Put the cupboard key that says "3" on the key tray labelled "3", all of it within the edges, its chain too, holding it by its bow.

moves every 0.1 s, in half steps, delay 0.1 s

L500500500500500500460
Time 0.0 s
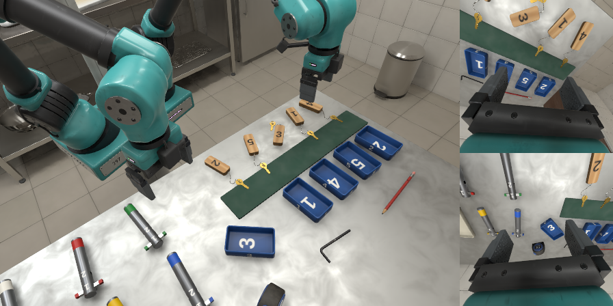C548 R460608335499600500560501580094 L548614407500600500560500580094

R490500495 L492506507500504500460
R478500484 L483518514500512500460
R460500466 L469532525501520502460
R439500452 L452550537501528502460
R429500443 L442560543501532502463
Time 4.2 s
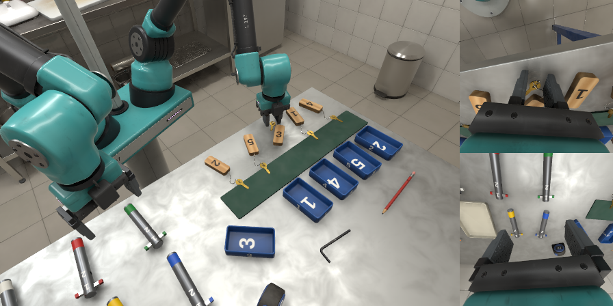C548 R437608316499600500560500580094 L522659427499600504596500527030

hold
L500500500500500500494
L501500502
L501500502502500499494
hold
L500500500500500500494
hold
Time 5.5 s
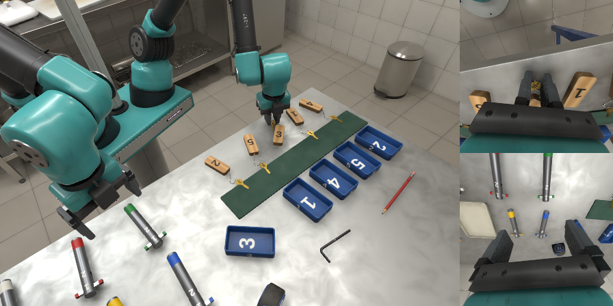C548 R437608316499600500560500580094 L522657427499600504596500527019

L512448492501492502500
L510450484501486502500
L503450473500480500500
L495452454500478500500
L487454440500476500500
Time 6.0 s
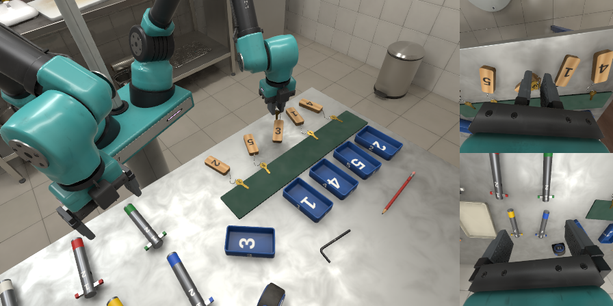C548 R437608316499600500560500580094 L524643423498600504593500537019

L482452428500476500500
L479448425500476500500
L481442429500476500500
L483438435500476500500
L485438444500478500500
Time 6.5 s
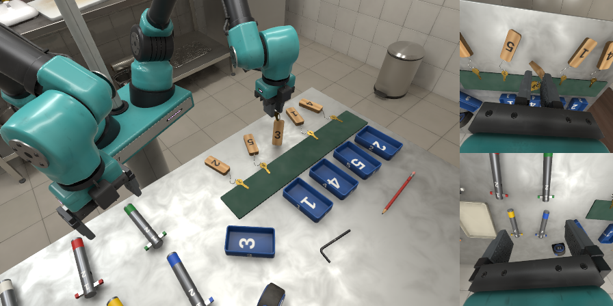C548 R437608316499600500560500580094 L520629405498600504582499557019

L483446451500478500500
L481466451500476500500
L479490446500476500500
L472502434498476501500
L466502421500476500500
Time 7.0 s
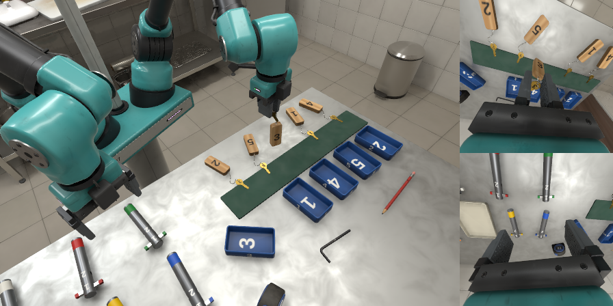C548 R437608316499600500560500580094 L515618390497600504567499574019

L463502413500476500500
L462502408499476498500
L461500404499476498500
L460500402500476500500
L461502404498478501500
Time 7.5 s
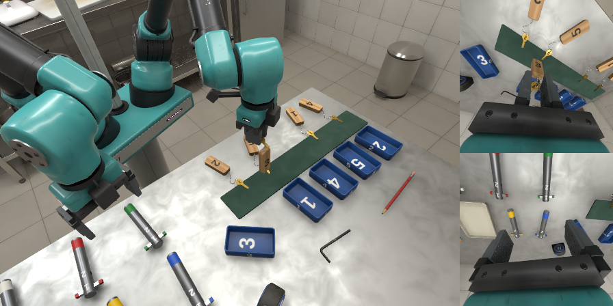C548 R437608316499600500560500580094 L505618366497600503548499587019

L461502404498478501500
L461502404500476500500
L461502407499476498500
L462500408499476498500
L467500417500478500500
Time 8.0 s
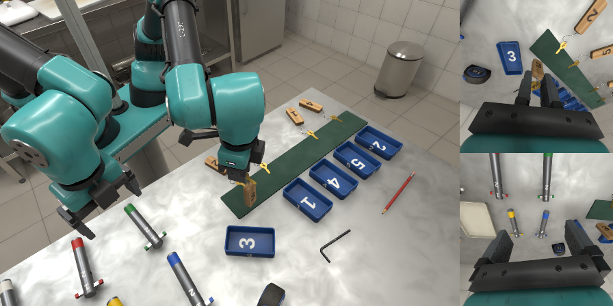C548 R437608316499600500560500580094 L494618340496600502528499596019

L473502430500480500500
L478502445499482498500
L484500461499488498500
L492500475498494501500
L495500488498496501500
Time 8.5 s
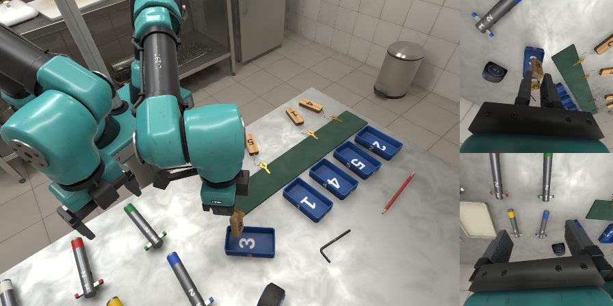C548 R437608316499600500560500580094 L488618322496600501510499599019

L499502496500498500500
hold
hold
hold
hold
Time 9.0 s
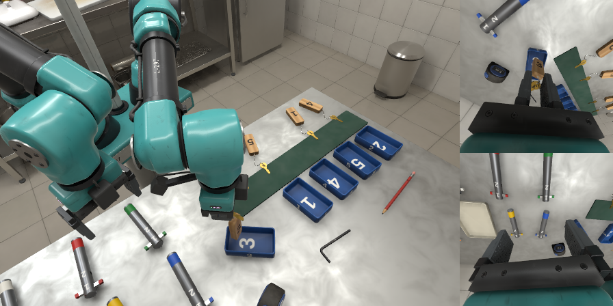C548 R437608316499600500560500580094 L487619320496600501509500600019

hold
hold
hold
hold
hold
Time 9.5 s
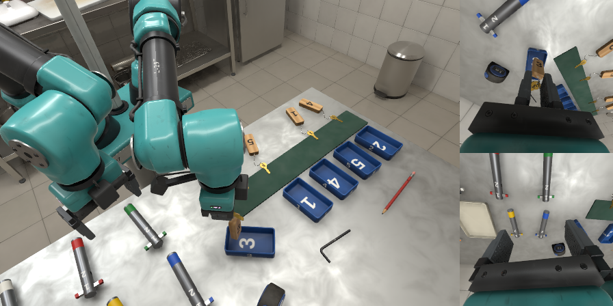C548 R437608316499600500560500580094 L487619320496600501509500600019

hold
hold
hold
hold
hold
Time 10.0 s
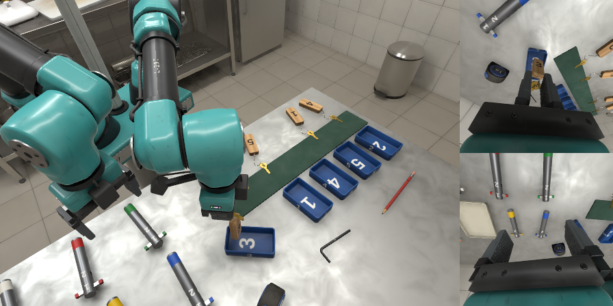C548 R437608316499600500560500580094 L487619320496600501509500600019

hold
hold
hold
hold
hold
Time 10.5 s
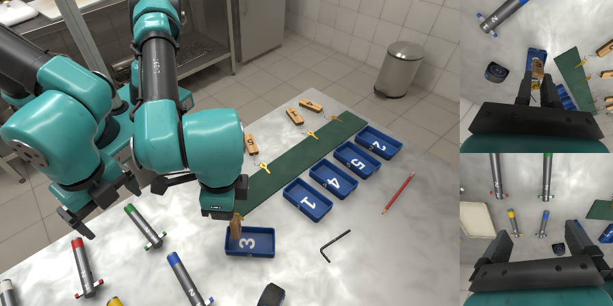C548 R437608316499600500560500580094 L487619320496600501509500600019

hold
hold
hold
hold
hold
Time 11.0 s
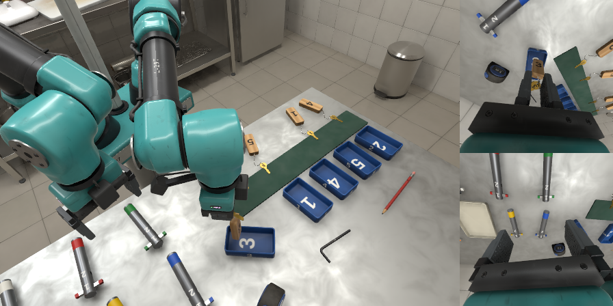C548 R437608316499600500560500580094 L487619320496600501509500600019

hold
hold
hold
L502514499
L502530499
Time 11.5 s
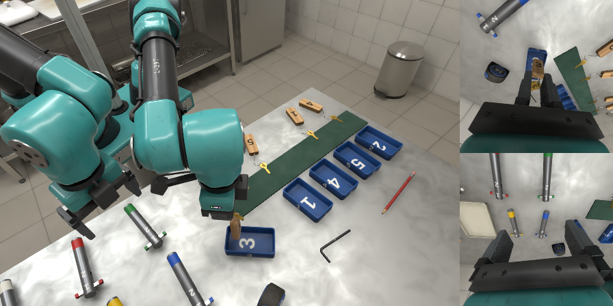C548 R437608316499600500560500580094 L487619320496600501509500600019

L499542498
L499540498
L499532498
L499520498
L499510498
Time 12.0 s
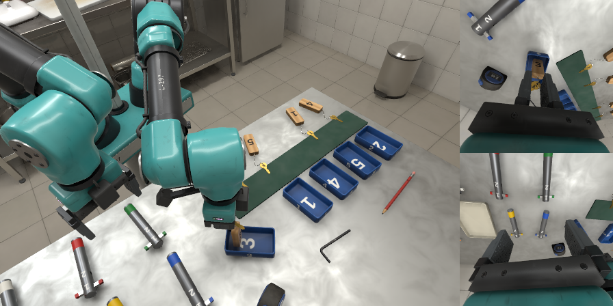C548 R437608316499600500560500580094 L487628320496600501509500600019

hold
hold
hold
hold
hold
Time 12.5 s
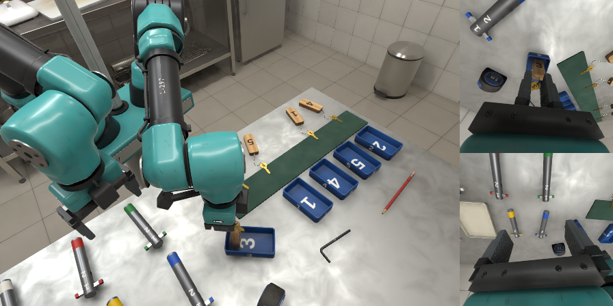C548 R437608316499600500560500580094 L487629320496600501509500600019

hold
hold
hold
hold
hold
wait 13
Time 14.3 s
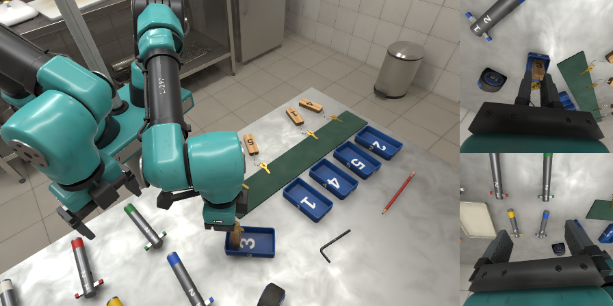C548 R437608316499600500560500580094 L487629320496600501509500600019

hold
hold
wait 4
L506502500
L525502505
L548504509
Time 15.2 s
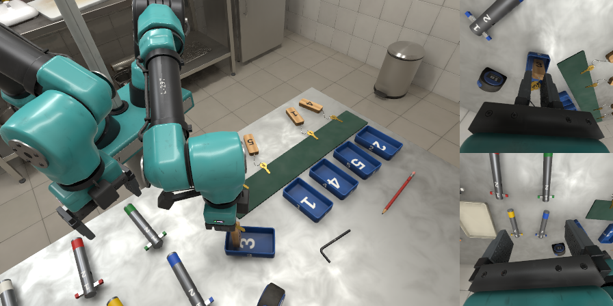C548 R437608316499600500560500580094 L488629320496600501509500600019

L560506508
L562508507
L553512506
L542518506
L524530506
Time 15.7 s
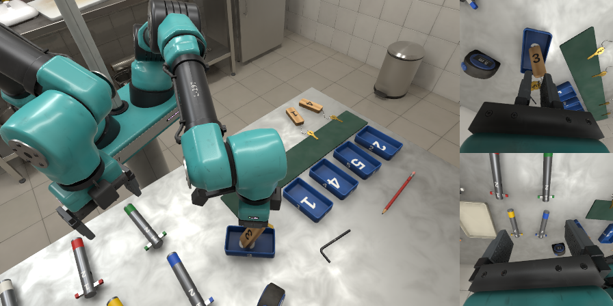C548 R437608316499600500560500580094 L503632322495600501509500600019

L501538504
L478550506
L466554503
L467552499
L480544496
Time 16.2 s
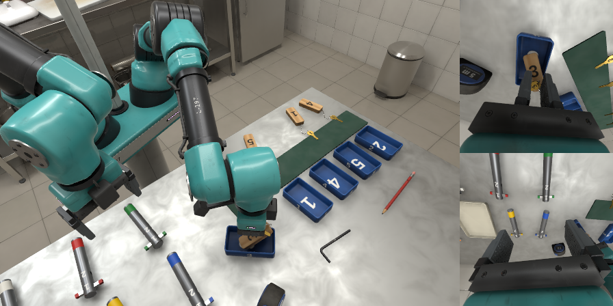C548 R437608316499600500560500580094 L500644323496600501509499600019

L494532490
L502522485
hold
hold
L500500500
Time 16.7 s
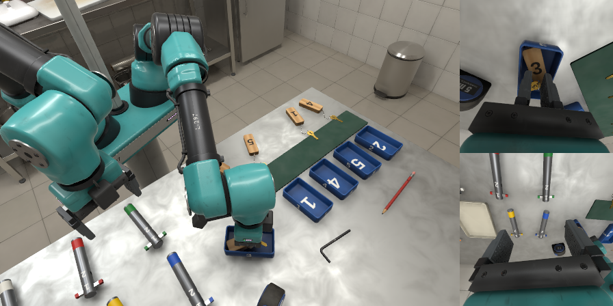C548 R437608316499600500560500580094 L499650321496600501509500600019

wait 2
L500500497497494500500
L503500495494486502500
L505500493491478505500
L505500493488474505500
L503498492487470503500
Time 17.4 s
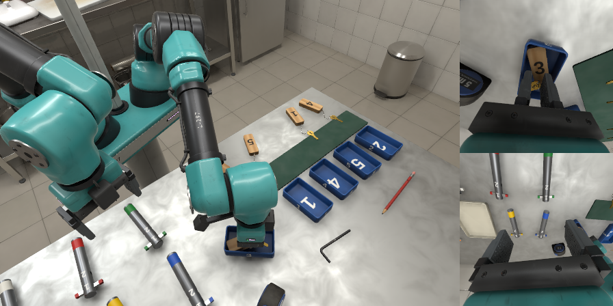C548 R437608316499600500560500580094 L499651320494600496499503600019

L503498492487470503500
L503498492488470505500
L505498490488470505500
L505498490488470505500
L505498493487472503500
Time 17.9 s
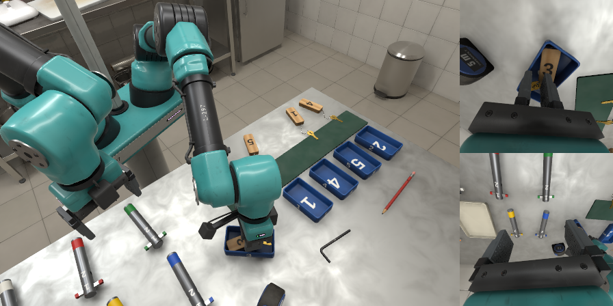C548 R437608316499600500560500580094 L500650318493598483471514595019

L505498493490478504500
L505500493493484504500
L502508496
L500512500
L500514500
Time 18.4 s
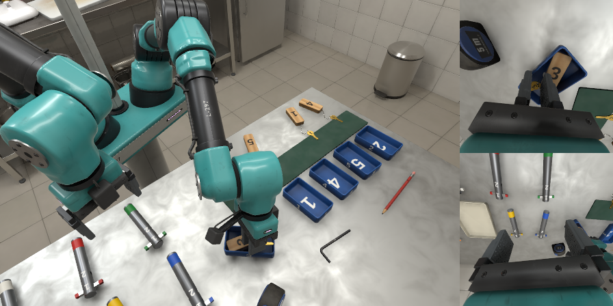C548 R437608316499600500560500580094 L501650316494596474454520586019

L500510500
hold
hold
hold
L500500500500500500510
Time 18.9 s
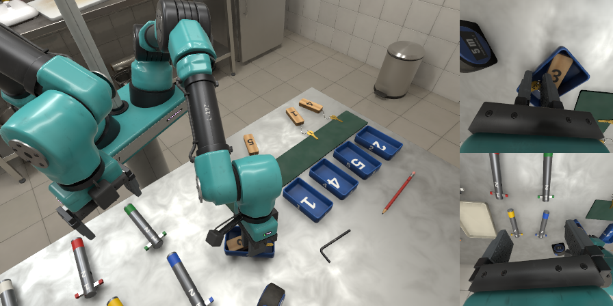C548 R437608316499600500560500580094 L501652316494596474454520586019

L500500500500500500505
hold
hold
L500494500
L501480502
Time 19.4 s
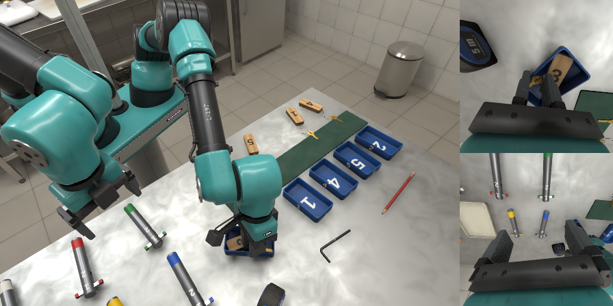C548 R437608316499600500560500580094 L501652316494596474454520586024

L497456503502502499536
L492434507503506497500
L478424514506514498500
L459424526510524496500
L450436528512528495500
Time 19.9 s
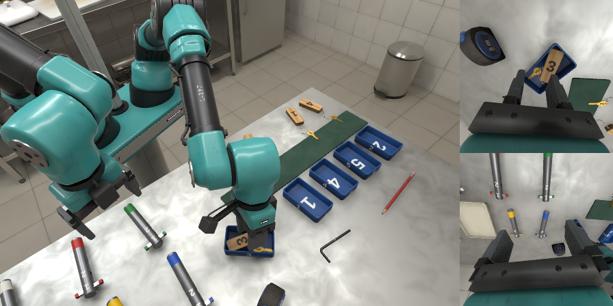C548 R437608316499600500560500580094 L499639318494597477459519589044

L457454524510524496500
L473476515507516499500
L488490508504508499500
hold
hold
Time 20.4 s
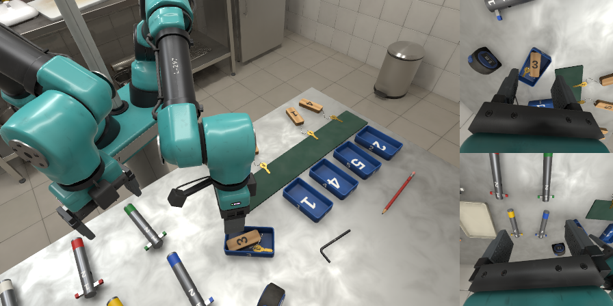C548 R437608316499600500560500580094 L490629323494599486476512596060

hold
hold
hold
hold
hold
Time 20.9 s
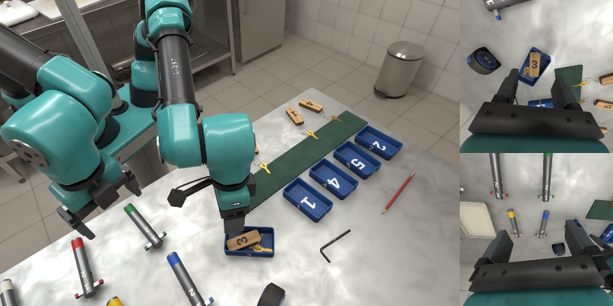C548 R437608316499600500560500580094 L490629323494599486476512596060

hold
hold
